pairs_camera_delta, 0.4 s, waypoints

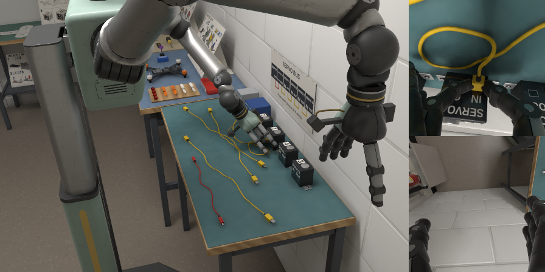R 276 68 761, 6 86 50, -23 -48 85, 126, tips 0 -75 145, 23 74 147, 0 74 147, -23 74 147. L 237 10 1667, 62 64 46, -21 -43 88, 9, tips 0 15 144, 23 -87 141, 0 -11 146, -23 -79 145. Base. Camera 888, -6 -86 -50

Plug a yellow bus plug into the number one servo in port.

R: position x=+0 y=+0 z=+0 rotation rx=-0.1 ry=+0.0 rz=+0.0 | L: position x=+0 y=+1 z=+0 rotation rx=+0.0 ry=-0.1 rz=+0.2 grip=+2 thumb thumb_x=+0 thumb_y=+1 thumb_z=+0 index index_x=+0 index_y=-1 index_z=-1 middle middle_x=+0 middle_y=-1 middle_z=+1 ring ring_x=+0 ring_y=+0 ring_z=+0 | base forward=-1 left=+0 turn_left=+0.0
